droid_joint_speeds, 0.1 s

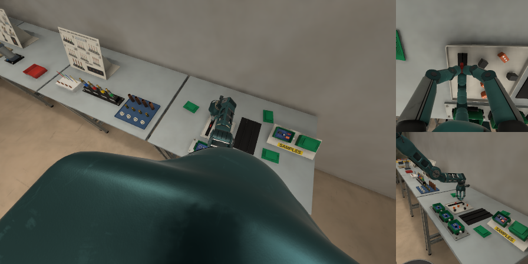R joints -8 35 45 40 -60 113, 585 139 54, 0 5 -100, -48 -88 -4, 3, tips 0 -11 152, 9 5 153, -8 4 151. Torso joints 836. Base. Camera 86 26 859, 39 19 -90, 43 -90 0

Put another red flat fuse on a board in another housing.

[0.01, -0.01, 0.07, 0.00, -0.11, -0.04, 1.00, 0.000, 0.000, 0.000, 0.000, 0.000, 0.000, -0.013, 0.001, 0.013, 0.000, 0.000, 0.000, 0.00]
